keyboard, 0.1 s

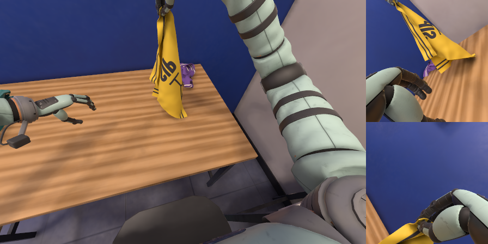R -50 107 452, -28 89 36, -53 -46 71, 0, tips 14 41 102, 19 46 105, 4 45 104. L -305 334 271, 20 94 28, -54 34 -77, 44, tips 12 -11 104, 18 -67 105, 3 -67 105. Base. Head -15 45. Camera 1338, 3 80 60, 100 -4 0

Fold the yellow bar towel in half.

R> a3 r13 s3 i1 q1 j1 L> x1
